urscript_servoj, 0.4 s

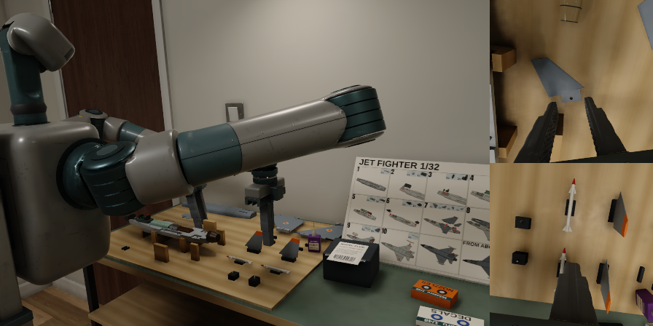R joints 110 53 -118 125 -87 74 -21, 492 -277 889, 0 0 -100, 100 -1 0, 0. L joints 97 28 -111 99 -85 61 -6, 621 80 838, 4 -17 -99, 97 26 0, 40. Torso joints 647. Base. Camera -350 -816 1315, 80 57 -20, 57 -82 -6
servoj([1.9181, 0.9280, -2.0596, 2.1811, -1.5220, 1.2846, -0.3656]) # right
rq_move(255) # right
servoj([1.6990, 0.4818, -1.9444, 1.7231, -1.4832, 1.0705, -0.1045]) # left
rq_move(176) # left
set_torso([0.647])
set_base([0.000, 0.000, 0.0000])

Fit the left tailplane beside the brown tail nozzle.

servoj([1.6789, 0.4788, -1.9533, 1.7192, -1.5106, 1.0532, -0.0972]) # left
set_base([0.000, 0.000, 0.0005])
